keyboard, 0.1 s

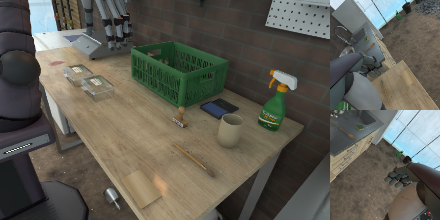R -279 33 258, 0 100 0, 63 0 -77, 114, tips 15 -24 137, 21 109 141, 4 109 141, -13 110 136, -28 111 118. L -151 139 534, 0 100 0, -63 0 77, 114, tips 15 24 137, 21 -109 141, 4 -109 141, -13 -110 136, -28 -111 118. Camera 494, 3 54 84, 100 -5 0

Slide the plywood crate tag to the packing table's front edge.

L> d9 f17 s13
